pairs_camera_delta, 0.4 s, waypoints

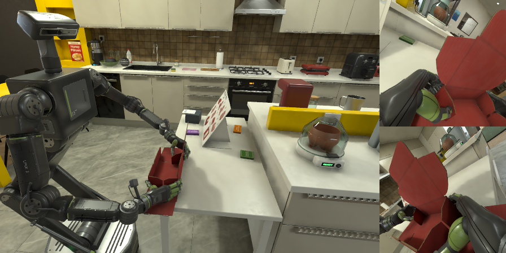R -119 247 909, -2 -23 97, 100 -2 2, 96, tips 15 -26 115, 21 122 113, 4 122 116, -12 121 112, -25 117 93. L -57 157 1077, -5 75 -66, -100 -5 2, 41, tips 14 -19 124, 21 -75 126, 4 -76 125, -12 -76 122, -28 -77 109. Base. Camera 1394, 2 -90 -43

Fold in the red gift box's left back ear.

R: position x=-7 y=+12 z=+12 rotation rx=+3.3 ry=-1.9 rz=+3.6 thumb thumb_x=+0 thumb_y=+14 thumb_z=+6 index index_x=+0 index_y=-6 index_z=+3 middle middle_x=+0 middle_y=-8 middle_z=+3 ring ring_x=-1 ring_y=-2 ring_z=+1 little little_x=-2 little_y=-2 little_z=+2 | L: position x=+2 y=+12 z=-23 rotation rx=+0.1 ry=-0.1 rz=+0.1 grip=-12 thumb thumb_x=+2 thumb_y=-11 thumb_z=-2 index index_x=+0 index_y=+7 index_z=-1 middle middle_x=+0 middle_y=+4 middle_z=-1 ring ring_x=+0 ring_y=+4 ring_z=+0 little little_x=+0 little_y=+6 little_z=+0 | base forward=+0 left=+0 turn_left=+0.0
